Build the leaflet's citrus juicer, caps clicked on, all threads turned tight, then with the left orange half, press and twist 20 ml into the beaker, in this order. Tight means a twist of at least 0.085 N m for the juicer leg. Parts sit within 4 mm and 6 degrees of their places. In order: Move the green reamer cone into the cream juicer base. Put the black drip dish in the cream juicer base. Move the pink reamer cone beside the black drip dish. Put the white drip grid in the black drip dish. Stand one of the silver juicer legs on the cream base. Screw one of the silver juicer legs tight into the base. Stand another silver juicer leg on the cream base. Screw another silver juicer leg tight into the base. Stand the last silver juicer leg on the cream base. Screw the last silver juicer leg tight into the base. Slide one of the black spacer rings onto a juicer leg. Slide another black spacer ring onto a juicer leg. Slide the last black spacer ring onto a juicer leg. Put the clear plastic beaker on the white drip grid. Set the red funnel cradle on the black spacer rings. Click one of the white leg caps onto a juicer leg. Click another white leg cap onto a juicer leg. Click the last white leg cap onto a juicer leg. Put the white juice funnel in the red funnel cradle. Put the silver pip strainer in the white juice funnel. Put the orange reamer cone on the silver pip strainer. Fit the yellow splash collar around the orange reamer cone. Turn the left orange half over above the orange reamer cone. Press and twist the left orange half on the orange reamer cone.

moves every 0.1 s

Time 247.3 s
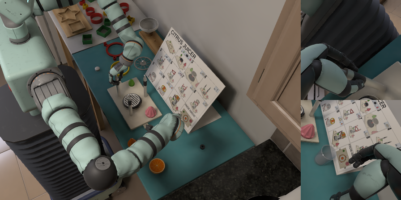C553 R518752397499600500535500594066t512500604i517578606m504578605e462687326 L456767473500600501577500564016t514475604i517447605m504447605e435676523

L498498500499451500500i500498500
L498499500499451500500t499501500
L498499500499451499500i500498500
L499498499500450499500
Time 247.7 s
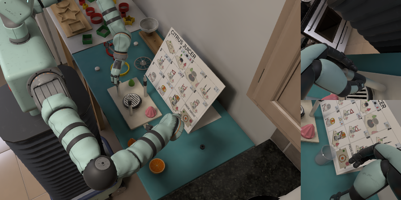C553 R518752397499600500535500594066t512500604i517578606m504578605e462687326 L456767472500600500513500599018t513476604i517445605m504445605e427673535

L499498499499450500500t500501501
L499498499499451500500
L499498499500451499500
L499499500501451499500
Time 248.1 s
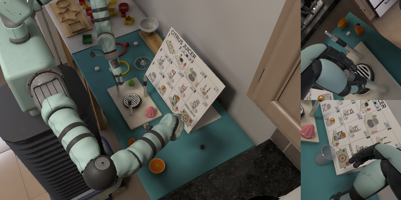C553 R518752397499600500535500594066t512500604i517578606m504578605e462687326 L456767472499600499441500581020t513477605i517445605m504445605e429662530

L498499502501451500500
L498499502501451499500t500496500i501502501m500503500e510507484
L499499501501451499500t500494500i501504501m500505500e509522495
L499499501501451500500i500505500m500505500e507535500
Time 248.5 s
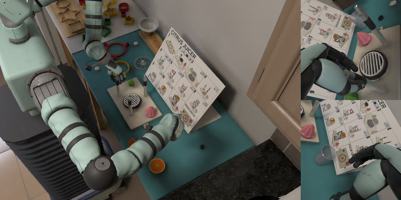C553 R518752397499600500535500594066t512500604i517578606m504578605e462687326 L456767472500600498402500519016t513475605i518446606m504447606e432665524

L498500501501451500500t500494498i500503498m500501499e508538497
L498499500502455500500t501488496i499506497m500501498
L498499499502472500500t500496499i500502500m500501500
Lt501494498i500503499m500502500
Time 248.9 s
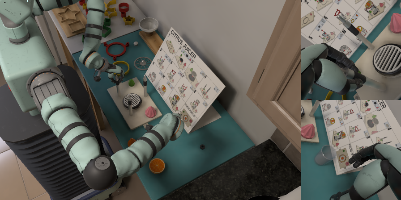C553 R518752397499600500535500594066t512500604i517578606m504578605e462687326 L456767472499600499409499459011t511472604i518449605m503449604e436676520

Lt503484495i499510497m500505499
L499499501500500499500t505475489i499516493m500508496
Lt504477490i499514494
L499499500500500500500t504479491i499513495m501506497
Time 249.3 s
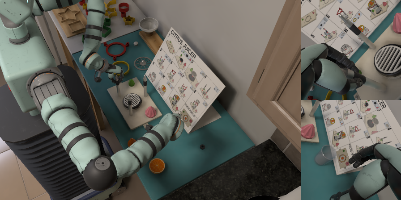C553 R517752397499600500535500594066t512500604i517578606m504578605e462687326 L456767472500600500409500458008t512471604i518450605m503451604e436676520

L499499500500504500500t503481493i499511496m501505498
L499499500500523500500t503482493i499510496
L499499500500543500500t503484494m500505498e486494531
L499499501500553500500t503485495i500509497m500504498
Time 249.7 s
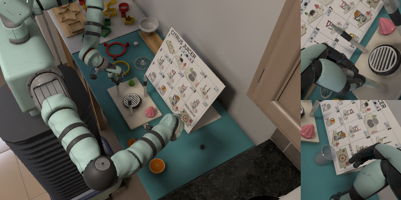C553 R517752397499600500535500594066t512500604i517578606m504578605e462687326 L456767472500600500401500490008t512471604i517450605m503451604e433675527

L499498501500555500500t503486495i500508497e483483525
L499498500499555500500t502486496
L499499500499555500500
L499498500499555500500t502485495
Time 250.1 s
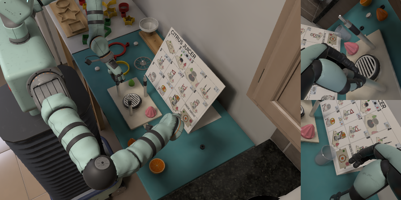C553 R518752398499600500535500594066t512500604i517578606m504578605e462687326 L456767472500600500425500566009t512472605i517451604m503451604e427668535

L499498500500556500500t502485495i500507498
L499499500500556500500
L499499500500555500500
L499499500500555500500t501487496m500502500e511513485
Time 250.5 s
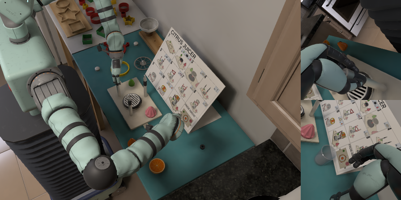C553 R518752397499600500535500594066t512500604i517578606m504578605e462687326 L456767472500600500499500600009t513472605i518450605m503451604e429666531

L499499500500555500500i499506498
L499499501500555500500t500488496
L499499500500555500500i499505498
L499499500501555500500t500490497i500505498m501502499
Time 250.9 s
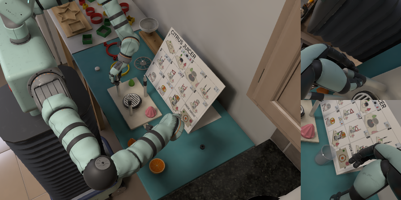C553 R518752397499600500535500594066t512500604i517578606m504578605e462686326 L456767473501600499573500568009t513472604i517449605m503451605e435672520

L499499500501555500500t500491497e513510460
L499499499501555500500i500506498e509509464
L498499500501551500500t500493498i500505499m500502499
L498499500501532500500t500498500i500502500m500501500
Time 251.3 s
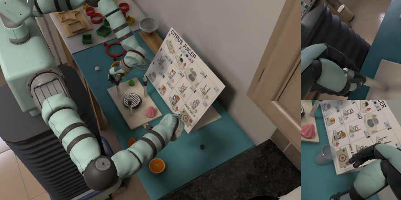C553 R518752397499600500535500594066t512500604i517578606m504578605e462687326 L456767473500600499600500494010t512472604i518450605m504451605e440674505

L498498500501510500500t500501500i500499500m500499500
L498499500500483500500i500498500m500498500
L498499501500462500500t500501500i500498500m500497500
L498499501500453500500t500502500i500497500m500497500
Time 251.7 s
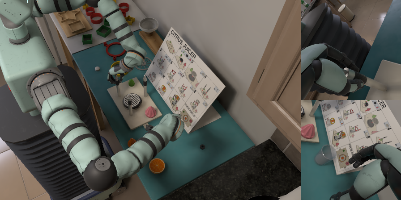C553 R518752397499600500535500594066t512500604i517578606m504578605e462687326 L456767473500600500599500513014t512474605i518448605m503449605e439675509

L498499500500450500500t500503500i500497500m500497500
L498498500500450500500i500499500
L498498500499450500500i500499500m500498500
L498498500499450500500m500498500
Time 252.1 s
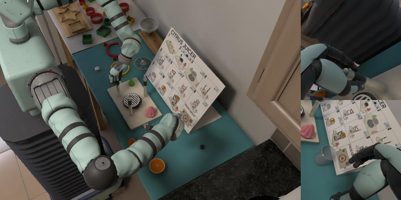C553 R518752397499600500535500594066t512500604i517578606m504578605e462687326 L456767473500600501564500577019t512477605i518445605m503446605e433675526

L498498500499451500500
L499498500499451500500
L499498499499450500500
L498498499500450499500
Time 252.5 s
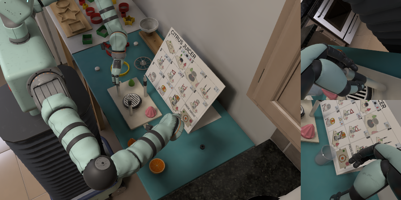C553 R518752397499600500535500594066t512500604i517578606m504578605e462687326 L456767472499600500494500600020t512477605i518445605m503444605e427670535

L498498499500450499500
L499498499499450500500
L499499500500451500500
L499499501501451499500
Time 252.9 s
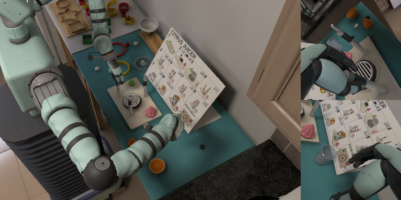C553 R518752397499600500535500594066t512500604i517578606m504578605e462687326 L456767472499600499428500569020t512477605i518445605m503444605e429662528

L499499502501450499500t500496500i500502500m500502500
L499499501501450500500t500494500i500505500m500504500e510519490
L498499501501451500500m500504500e509529494
L498499501501451500500t501499499i500504500m500504500e509534492
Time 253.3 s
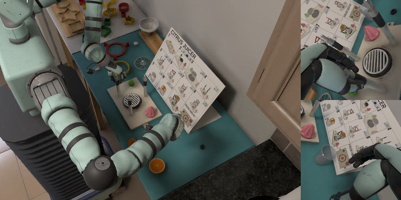C553 R517752397499600500535500594066t512500604i517578606m504578605e462687326 L456767472499600499400499501014t512474605i518449605m503448605e433669525

L498499500501454500500t502491498i499503499m500501500
L499499499501472499500t502485495i499507497m500502499
L499499499501490499500t503479492i499511495m500503497
Lm500503498
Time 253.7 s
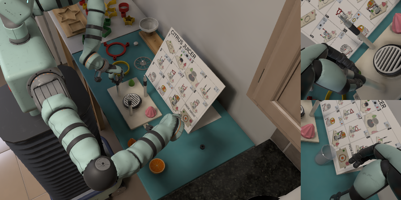C553 R518752397499600500535500594066t512500604i517578606m504578605e462687326 L456767472500600499409499458009t511471604i518450605m503449604e436675520

Lt504480492i499512495m500505498
Lt504478491i499514494m501506498
Lt504477491
L499498501501504500500t504478491i499513495
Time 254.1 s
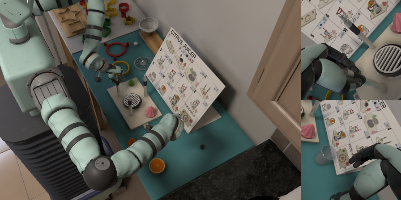C553 R517752397499600500535500594066t512500604i517578606m504578605e462687326 L456767472500600499409500458008t511471604i518451605m504450604e436675519

L499498501501523500500t504480492i499512495m500505498
L499499500500544500500t503481493i499512496m500504498e485496534
L499499501499553499500t503483493i499511496e482488534
L499498501499556499500t503483494i499510497
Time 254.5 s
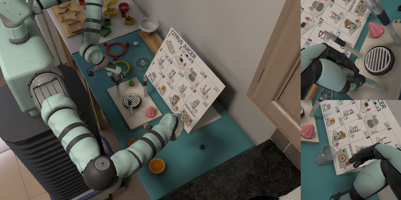C553 R517752398499600500535500594066t512500604i517578606m504578605e462687326 L456767472500600500400500510008t512471604i518451605m504450604e431673530

L500498500500556500500t503484495i499509497m500503499
L500498500500556500500t502485495e492481508
L499498500500556500500t502485495i499508497m500502500
L499499500500556500500t502486495i499506497
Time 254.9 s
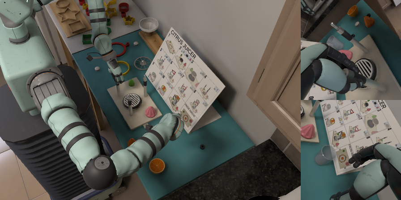C553 R517752398499600500535500594066t512500604i517578606m504578605e462687326 L456767472500600500441500581009t512472605i518451605m504450604e427666534

L499499500499555500500t502487496i499505498m500501500
L499498501499555500500t501488496m500500499
L499499501500556500500
L499499500500556500500
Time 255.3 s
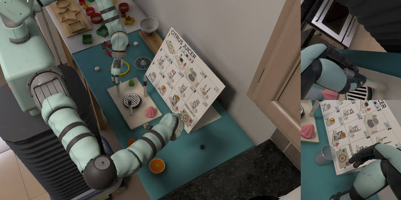C553 R518752398499600500535500594066t512500604i517578606m504578605e462687326 L456767473500600500520500598009t513472604i517450605m503450604e430668529

L499498500500555500500t500486495i500509496m500502499
L499498500500555500500t500483494i500511496m500503499
L499499499500556500500t501482494i500512496e515514463
L498498499501556499500t501481493m500504499
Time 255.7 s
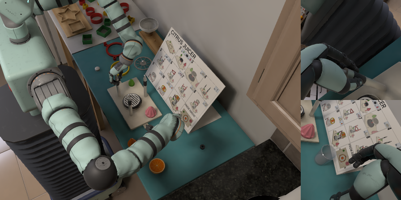C553 R518752397499600500535500594066t512500604i517578606m504578605e462686326 L456767473500600499586501552009t513471604i519450605m503450604e437673516

L498498500501555499500t501482493e510507463
L498498499501551500500t501487495i498508497m500503499
L498498499501533500500t500496498i499502499m500501499
L498499499500511500500t500501500i500499500m500499500
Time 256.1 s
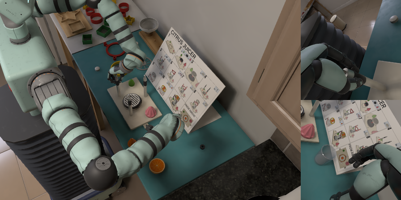C553 R518752397499600500535500594066t512500604i517578606m504578605e462686326 L456767473500600500599500486009t513471604i518450605m503450604e440674502

L498499500500484500500t500501500i501499500m500498500
L497498500500462500500t499501500i500498500m500497500
L498498501500452500500t499502500i500498500m500497500
L498499501500451500500t500502500i500497500m500497500
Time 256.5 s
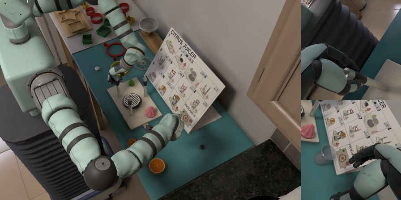C553 R518752397499600500535500594066t512500604i517578606m504578605e462687326 L456767473500600500595500531014t512474605i519448605m503447604e438675513

L498499501499451500500t500502500m500499500
L498498500499450500500t500502500
L498498500499450500500i499499500m500499501
L498498500499451500500i499499500
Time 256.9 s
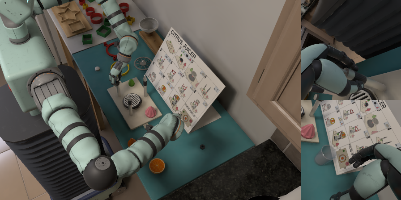C553 R518752397499600500535500594066t512500604i517578606m504578605e462686326 L456767473500600500548500588018t512476605i519445605m503446604e431675530

L498498500499451500500
L498498499500451500500m501499500
L498499499500450500500
L499498499499450499500
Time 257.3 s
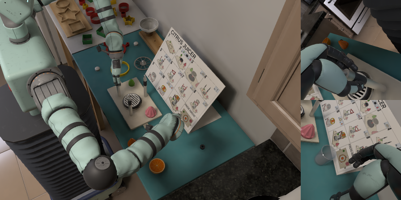C553 R518752397499600500535500594066t512500604i517578606m504578605e462687326 L456767472499600500475500597020t512476605i518445605m504444605e427667534

L499498499499451499500
L498499500500451500500
L498499501501451500500t501500500e511496477
L499499502501451499500t501496500i500503500m500502500
